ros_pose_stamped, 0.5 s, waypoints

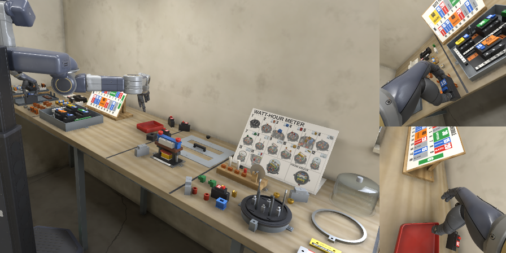R 580 -471 120, 7 -16 -98, 93 36 0, 80, tips 15 -1 124, 24 94 125, 7 94 125, -10 40 66, -22 39 60. L 557 241 144, 0 0 -100, -81 59 0, 39, tips 15 -16 124, 23 -70 125, 7 -70 126, -10 -43 56, -22 -42 51. Base. Camera -1159 -811 658, 94 2 -34, 5 -100 9
right_pose: {position: {x: 0.5802, y: -0.4706, z: 0.1201}, orientation: {x: 0.562, y: 0.822, z: -0.049, w: 0.075}}
right_gripper: {position: 0.0799}
right_thumb: {thumb_x: 0.0149, thumb_y: -0.0006, thumb_z: 0.1242}
right_index: {index_x: 0.0238, index_y: 0.0943, index_z: 0.1254}
right_middle: {middle_x: 0.0067, middle_y: 0.0943, middle_z: 0.1251}
right_ring: {ring_x: -0.0100, ring_y: 0.0405, ring_z: 0.0661}
right_little: {little_x: -0.0215, little_y: 0.0391, little_z: 0.0595}
left_pose: {position: {x: 0.5574, y: 0.2414, z: 0.1437}, orientation: {x: -0.453, y: 0.891, z: 0.002, w: 0.002}}
left_gripper: {position: 0.0386}
left_thumb: {thumb_x: 0.0152, thumb_y: -0.0162, thumb_z: 0.1243}
left_index: {index_x: 0.0230, index_y: -0.0700, index_z: 0.1253}
left_middle: {middle_x: 0.0068, middle_y: -0.0696, middle_z: 0.1260}
left_ring: {ring_x: -0.0100, ring_y: -0.0432, ring_z: 0.0557}
left_little: {little_x: -0.0220, little_y: -0.0422, little_z: 0.0505}
base: {forward: 0.0000, left: 0.0000, turn_left: 0.000}

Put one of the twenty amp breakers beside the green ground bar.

right_pose: {position: {x: 0.5826, y: -0.4768, z: 0.1051}, orientation: {x: 0.551, y: 0.829, z: -0.053, w: 0.081}}
right_gripper: {position: 0.0803}
right_index: {index_x: 0.0238, index_y: 0.0945, index_z: 0.1253}
right_middle: {middle_x: 0.0067, middle_y: 0.0937, middle_z: 0.1250}
right_ring: {ring_x: -0.0101, ring_y: 0.0402, ring_z: 0.0658}
right_little: {little_x: -0.0210, little_y: 0.0392, little_z: 0.0590}
left_pose: {position: {x: 0.5572, y: 0.2416, z: 0.1436}, orientation: {x: -0.453, y: 0.891, z: 0.001, w: 0.001}}
left_gripper: {position: 0.0236}
left_thumb: {thumb_x: 0.0168, thumb_y: -0.0382, thumb_z: 0.1196}
left_index: {index_x: 0.0230, index_y: -0.0600, index_z: 0.1233}
left_middle: {middle_x: 0.0060, middle_y: -0.0582, middle_z: 0.1225}
left_ring: {ring_x: -0.0101, ring_y: -0.0434, ring_z: 0.0556}
left_little: {little_x: -0.0214, little_y: -0.0413, little_z: 0.0509}
base: {forward: -0.0001, left: 0.0000, turn_left: 0.000}
